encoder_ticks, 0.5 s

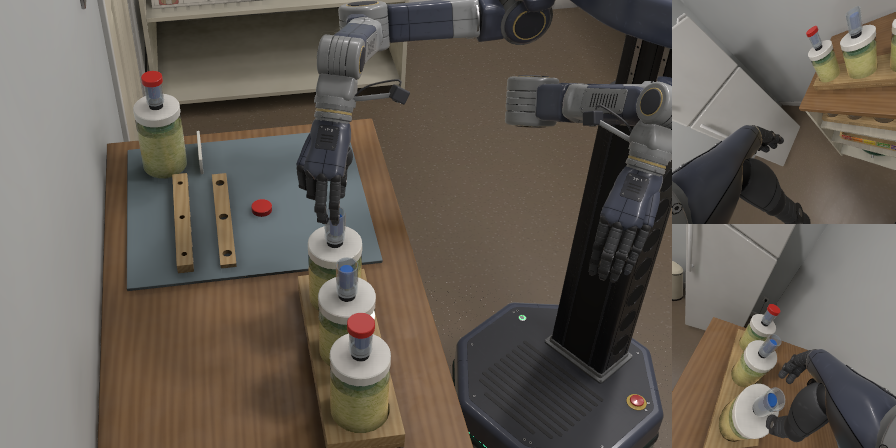R joints 28 91 -67 65 81 -72 2, 642 -101 1115, 1 5 -100, 83 56 4, 53, tips 15 13 125, 24 81 125, 6 81 126, -10 41 65, -21 39 59. L joints -59 80 57 138 -77 -98 -50, 355 237 1083, 0 0 -100, -94 -34 0, 96, tips 15 12 123, 21 -106 124, 4 -106 125, -13 -107 122, -28 -104 102. Torso joints 592. Base. Camera 1417 803 2158, -48 -56 -67, -76 65 0
2364,3079,1287,2793,2968,1230,2076,53,15,13,125,24,81,125,6,81,126,-10,41,65,-21,39,59,1376,2961,2694,3614,1171,935,1476,96,15,12,123,21,-106,124,4,-106,125,-13,-107,122,-28,-104,102,592,0,0,2048

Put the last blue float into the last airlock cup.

2453,3079,1306,2843,2968,1195,2083,53,15,13,125,24,81,125,6,81,126,-10,40,66,-21,39,59,1374,2957,2699,3616,1176,937,1478,96,15,12,123,21,-106,124,4,-106,125,-13,-107,122,-28,-104,102,594,0,0,2048
